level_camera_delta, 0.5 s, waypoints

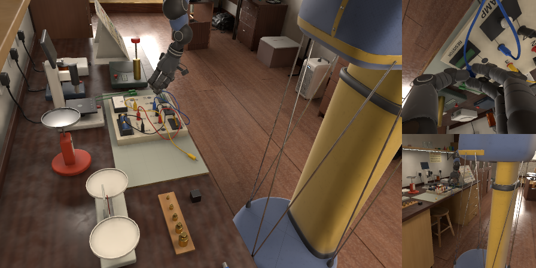R -130 588 1100, -34 94 5, -49 -14 -86, 0, tips 0 -11 159, 15 14 162, -15 3 157. Base. Camera 1431, 5 59 81, 100 -9 0

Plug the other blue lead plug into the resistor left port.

R486518499498455480500t500510494i500486492m500497498 B500500500
